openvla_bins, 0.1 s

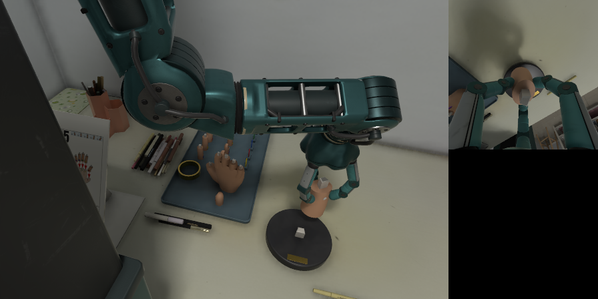R 192 83 566, 4 79 61, 15 60 -79, 36, tips 0 -26 151, 23 13 151, -23 13 151. Base. Camera 553, 3 -74 -67

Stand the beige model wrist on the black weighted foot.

124 130 123 128 147 143 36 128 128 128 128 128 128 128 128 128 128 128 128
